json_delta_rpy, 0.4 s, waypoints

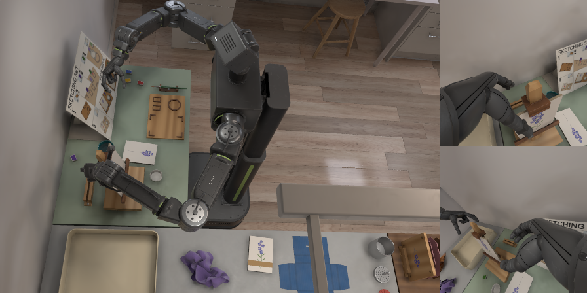R 497 -29 401, -35 78 -51, 94 25 -25, 45, tips 12 10 105, 20 68 105, 5 68 106, -8 34 55, -18 33 50. L 525 281 353, -20 -47 -86, -97 0 22, 81, tips 13 10 103, 20 -88 105, 5 -90 105, -8 -34 55, -18 -32 50. Base. Camera 286 855 1712, -13 -44 -89, -99 1 14

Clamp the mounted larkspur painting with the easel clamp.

{"right": {"position": {"x": -0.5, "y": 0.6, "z": 0.3}, "thumb": {"thumb_x": 0.1, "thumb_y": -0.1, "thumb_z": 0.0}, "index": {"index_x": -0.1, "index_y": -0.2, "index_z": -0.1}, "little": {"little_x": 0.5, "little_y": 0.1, "little_z": -0.5}}, "left": {"position": {"x": -19.7, "y": 65.2, "z": 26.7}, "thumb": {"thumb_x": 0.0, "thumb_y": 0.3, "thumb_z": 0.3}, "index": {"index_x": 0.0, "index_y": -0.6, "index_z": -0.2}, "middle": {"middle_x": -0.1, "middle_y": -0.2, "middle_z": 0.0}, "ring": {"ring_x": 0.0, "ring_y": 0.1, "ring_z": -0.7}, "little": {"little_x": 0.2, "little_y": 0.0, "little_z": 0.2}}}
